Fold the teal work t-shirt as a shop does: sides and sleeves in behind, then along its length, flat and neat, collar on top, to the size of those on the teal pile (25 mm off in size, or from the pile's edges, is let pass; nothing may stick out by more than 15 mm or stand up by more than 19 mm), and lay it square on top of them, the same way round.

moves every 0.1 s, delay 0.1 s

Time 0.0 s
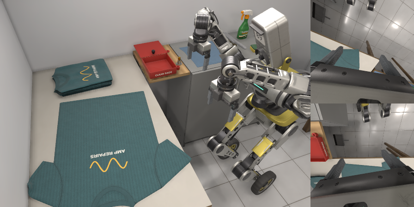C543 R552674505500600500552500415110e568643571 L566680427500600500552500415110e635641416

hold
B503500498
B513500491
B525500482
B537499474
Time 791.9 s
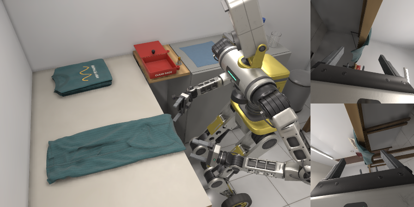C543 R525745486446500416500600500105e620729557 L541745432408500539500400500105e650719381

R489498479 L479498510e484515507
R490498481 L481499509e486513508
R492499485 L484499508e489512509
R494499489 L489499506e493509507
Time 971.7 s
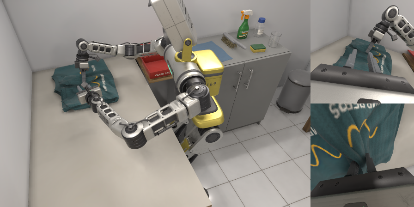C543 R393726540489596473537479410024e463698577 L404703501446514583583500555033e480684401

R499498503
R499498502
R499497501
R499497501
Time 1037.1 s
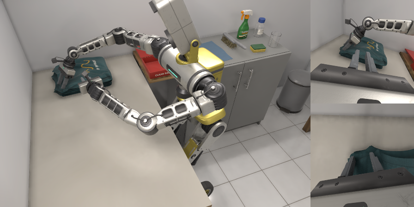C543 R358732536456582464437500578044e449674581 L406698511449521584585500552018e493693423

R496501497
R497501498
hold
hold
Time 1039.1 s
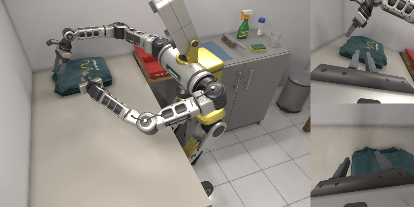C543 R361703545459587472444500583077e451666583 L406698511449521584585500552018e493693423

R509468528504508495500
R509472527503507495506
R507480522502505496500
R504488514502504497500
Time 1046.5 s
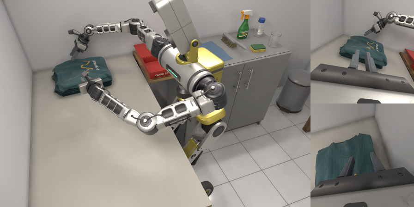C543 R369717590437575478467500594048e476670602 L406698511449521584585500552018e493693423

R506533502
R500528499
R500518500
R501509501
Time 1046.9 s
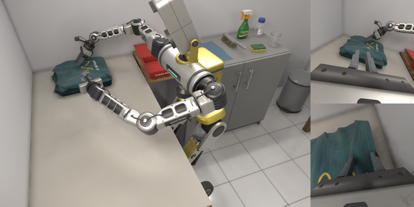C543 R371729591437574478467500594048e476670602 L406698511449521584585500552018e493692423

R500503501
R500495500
R500486500
R496478499
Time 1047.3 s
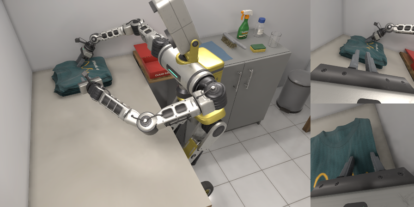C543 R371729591437574478467500594048e476670602 L406698511449521584585500552018e493693423

R490474496
R481481492
R476493491
R483512493
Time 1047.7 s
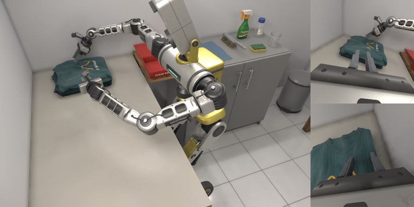C543 R365720589437574477467500594048e470669599 L406698511449521584585500552018e493693423

R495527498
R500527501
R500519501
R500509500
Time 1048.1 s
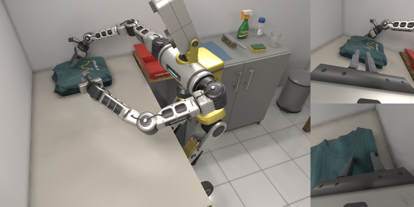C543 R363729588437574478467500594048e466669597 L406698511449521584585500552018e493692423

R501502500
R501494500
R500486500500500500500
R496478498
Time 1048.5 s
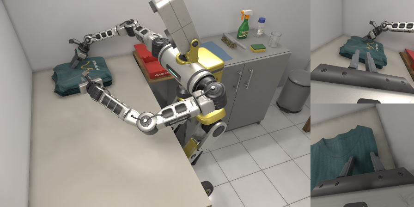C543 R363729588437574478467500594048e467669598 L406698511449521584585500552018e493693423

R490474496
R481481493
R476494490
R484513493
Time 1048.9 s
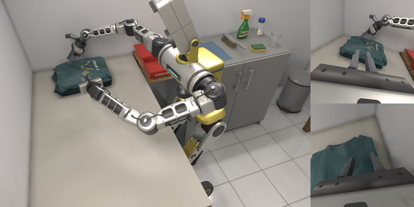C543 R357720586437574478467500594048e461668593 L406698511449521584585500552018e493693423

R495527498
R500527502
R500518500e495500496 Le500500500
R500509500
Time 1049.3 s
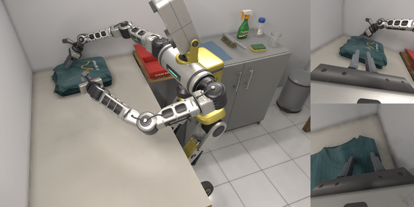C543 R354730585437574478467500594048e458669590 L406698511449521584585500552018e493692423

R500501500
R500495500
R500486500
R500475500
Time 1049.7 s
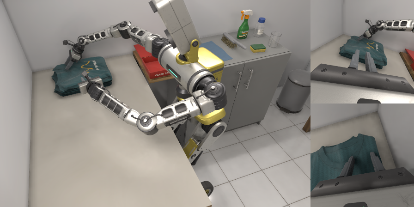C543 R354729585437574478467500594048e458668591 L406698511449521584585500552018e493693423

R501469500
R504470500
R506474501
R504485501
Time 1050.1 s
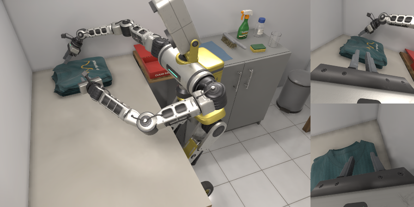C543 R355716585437574478467500594048e462667594 L406698511449521584585500552018e493693423

hold
R500500500
hold
R501500501500500500497
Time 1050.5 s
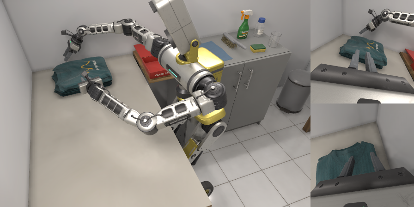C543 R356714585437574478467500594048e463667594 L406698511449521584585500552018e493693423

R508499503500501500497
R517499506500501499495
R527499511500501499500
R535500514501501499497
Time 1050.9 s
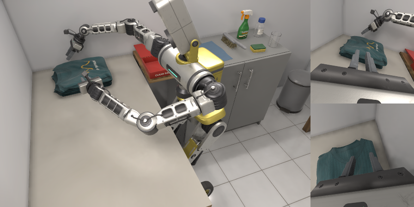C543 R363713588437575479468500595042e470669599 L406698511449521584585500552018e493693423

R538501516501502498500
R538504516500502497500e535514514
R537508516500502497500e533515511
R535512515501502497500
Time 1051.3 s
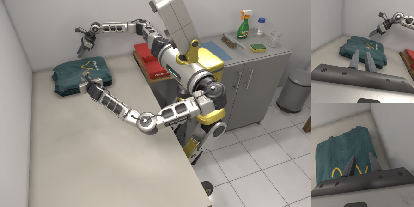C543 R380715595439577482471500596039e486675606 L406698511449521584586500552018e493693423

R528513511501502498500
R519514508500502498497
R509522504
R502530501
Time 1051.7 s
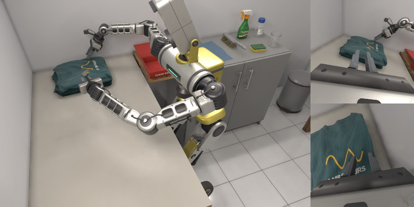C543 R389722598441579484474500596036e494676607 L406698511449521584585500552018e493692423

R500527500
R500518500
R500510500
R500502501
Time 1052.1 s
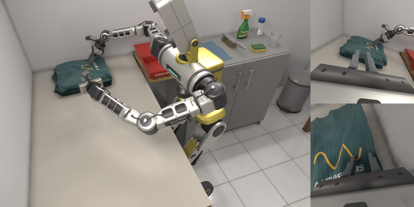C543 R389730598440578483474500596036e493676607 L406698511449521584585500552018e493692423

R501494501e502503500
R501487501e503504500
R504478501501501499500
R510474503
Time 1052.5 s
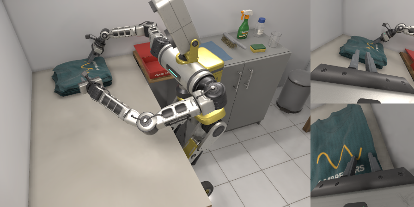C543 R390725599441579484474500597036e494677607 L406698511449521584585500552018e493692423

R520481506500502498500
R526494508500503497500
R518513506
R506527502e506505500
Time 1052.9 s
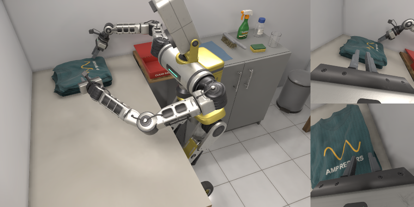C543 R399722601443581486477500597036e502677608 L406698511449521584585500552018e493692423

R500527500e499507499
R499519500
R500509500
R500502500
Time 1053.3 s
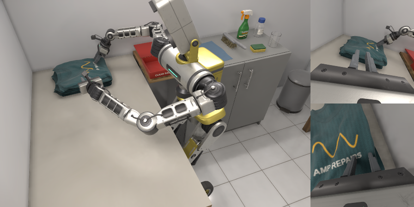C543 R398731601443581486477500597036e502679608 L406698511449521584585500552018e493692423

R500494501
R500486501
R504478501501501499500
R510474502501502499500
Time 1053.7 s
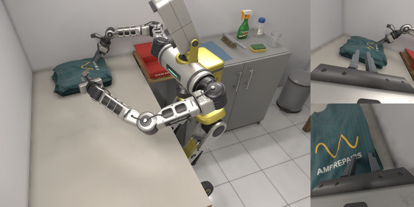C543 R399725602443581487478500597036e503677608 L406698511449521584585500552018e493692423

R519481505500502498500e516500501
R525494507500502497500e521503500
R517513505e515505499
R505527501
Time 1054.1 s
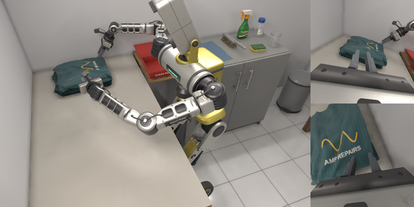C543 R408722604445583489480500598036e510678608 L406697511449521584585500552018e493692423

R500528500
R500519500
R500509500
R500502500
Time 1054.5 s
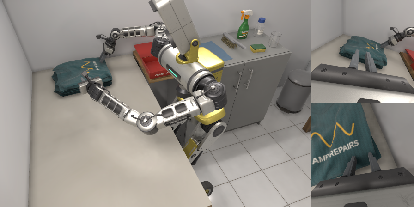C543 R407731604445583489480500598036e510679608 L406698511449521584585500552018e493692423

R501494500
R501486500
R500476500e500497501
R500470498e500497501
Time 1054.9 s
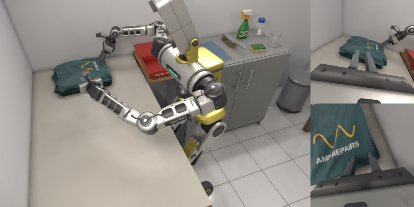C543 R408725604445583489480500598036e510678608 L406698511449521584585500552018e493693423

R503473489500499500500e502498500
R506480482e505497500
R505489487500499500500e504498500
hold
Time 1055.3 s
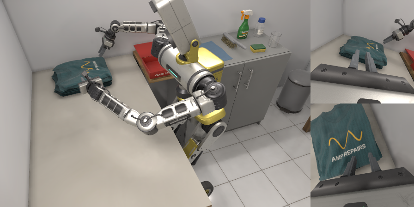C543 R410716598445583488479500598036e511677608 L406698511449521584585500552018e493693423

hold
hold
R502498489500499500496
R504497477500498501488
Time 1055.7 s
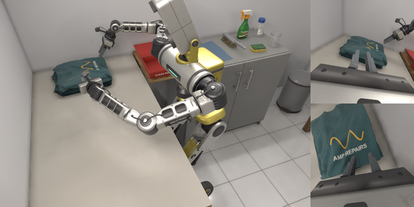C543 R410715596446583488478500598032e511676608 L406698511449521584585500552018e493692423

R507496465500497501500
R508495456500496501494e500500500
R509496451500496501500e497502500
R508499450499496501497e493501500
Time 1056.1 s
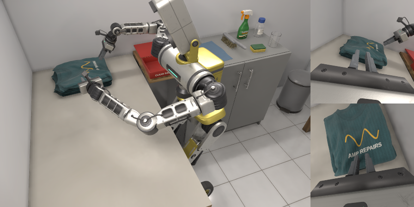C543 R413713578445582485473499596018e512676608 L406698511449521584585500552018e493693423

R508505451499496501500
R507510455499495501500
R506516468
R503519482500498500500
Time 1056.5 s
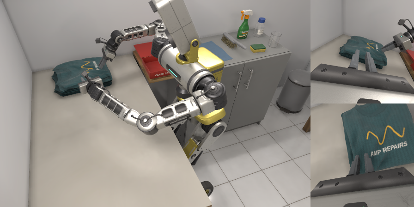C543 R416718560445581481468500595015e507675609 L406698511449521584585500552018e493692423

R501522493e497503500
R500523498
R500521500
R500517501
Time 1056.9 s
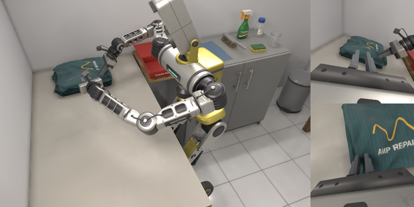C543 R416727558445581481467500594015e506675609 L406698511449521584585500552018e493693423

R500512501
R500508500
R501505499
R501502498500500500500
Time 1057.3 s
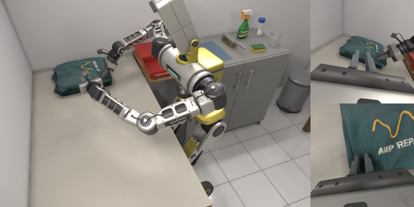C543 R416731558445581481467500594015e505675609 L406698511449521584585500552018e493692423

R502502496
R503502494
R503501494
R502501494
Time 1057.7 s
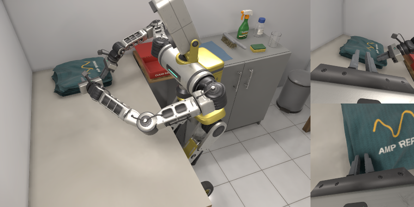C543 R417731556444581481467499594015e505675609 L406698511449521584585500552018e493693423

R502502495
R502502496
hold
R501501498
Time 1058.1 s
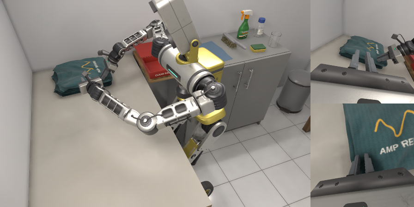C543 R417731555444581481467499594015e504675609 L406698511449521584585500552018e493693423

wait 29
R501502498
R502502496
R502501495
R502501495
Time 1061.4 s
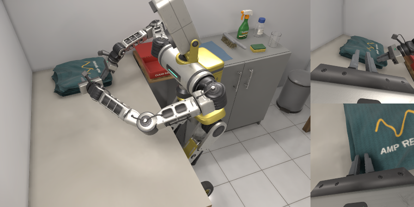C543 R418731554444581481467499594015e504675609 L406698511449521584585500552018e493693423

R502502495
R502501496499500500497
R501498498499500500509
R501494499500500499500
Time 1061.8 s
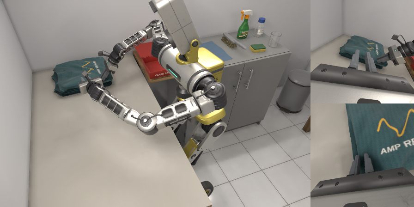C543 R418731552444580481467500594013e504675609 L406698511449521584585500552018e493693423

R500485500e501502500
R496477499e499503500
R484470499
R472468498
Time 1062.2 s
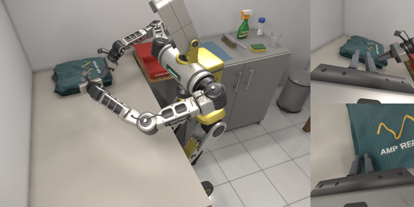C543 R417723552445581481467500594014e501676608 L406698511449521584585500552018e493692423

R462479496
R459493495
R473499496
hold
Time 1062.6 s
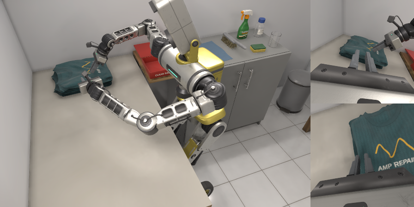C543 R401715550445581481467500594014e487672606 L406698511449521584585500552018e493692423

hold
hold
hold
hold
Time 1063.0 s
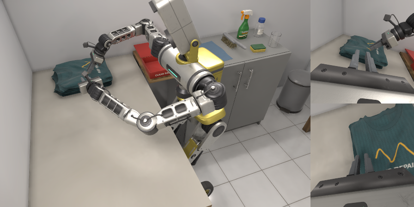C543 R400715550445581481467500594014e487672606 L406698511449521584585500552018e493692423

R495507498
R490515496
R490521496
R493524497
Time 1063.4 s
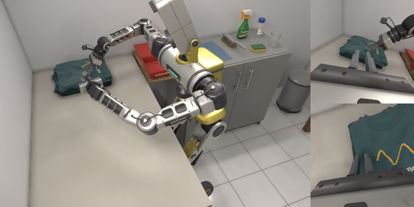C543 R397721549445581481467500594014e483671605 L406698511449521584585500552018e493693423

R496523498
R498520499
R499515500
R500509500
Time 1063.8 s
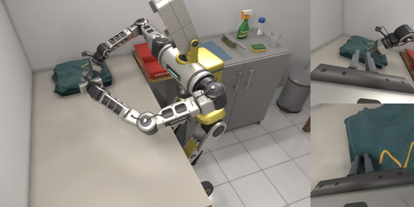C543 R396730549445581481467500594014e481670604 L406698511449521584585500552018e493692423

R501505499
R501503498
R501502496
R501502494
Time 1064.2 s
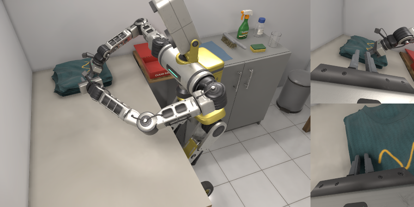C543 R396731548444581481467500594014e480670604 L406698511449521584585500552018e493692423

R501502493
R502502493
R501502494
R501502495
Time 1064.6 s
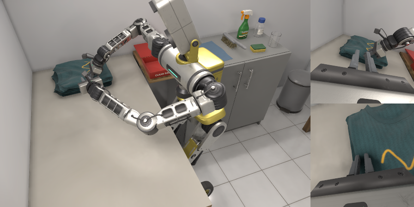C543 R396731545444581481467500595014e479670603 L406698511449521584585500552018e493693423

hold
hold
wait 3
R500498499
R500494499e502504500
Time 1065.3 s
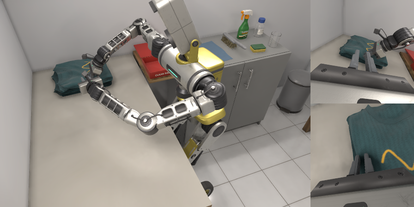C543 R396730545444581481467500594014e479670603 L406698511449521584585500552018e493693423

R499486499
R497479500500500500522
R490476501500499500500
R483478502500498500500
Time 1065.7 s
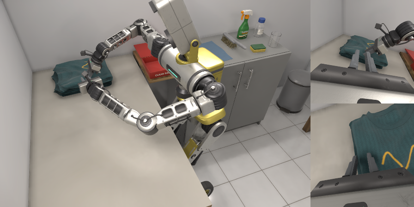C543 R394722545445581481467500594036e479671603 L406698511449521584585500552018e493693423

R477489502500498500500
R476503502500498500500
R482518501
R491526501
